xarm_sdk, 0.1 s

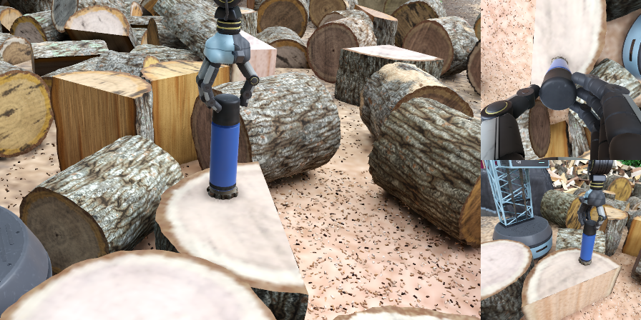R 782 -19 583, 0 0 -100, -98 21 0, 66, tips 0 -50 175, 30 27 178, 0 39 178, -30 27 178. Camera 187 -1150 1026, 45 78 -43, 88 -47 6
arm.set_servo_cartesian([782.3, -19.2, 582.6, 179.9, -0.2, -102.1])
arm.set_gripper_position(370)
arm.move_thumb(0.0, -50.3, 175.2)
arm.move_index(30.3, 27.2, 177.6)
arm.move_middle(0.0, 39.4, 177.9)
arm.move_ring(-30.3, 27.1, 177.7)

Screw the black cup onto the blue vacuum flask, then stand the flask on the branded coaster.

arm.set_servo_cartesian([782.3, -19.1, 575.4, 180.0, -0.2, -102.1])
arm.set_gripper_position(286)
arm.move_thumb(0.0, -20.0, 169.5)
arm.move_index(30.3, 12.4, 172.8)
arm.move_middle(0.0, 20.8, 174.1)
arm.move_ring(-30.3, 13.2, 173.0)
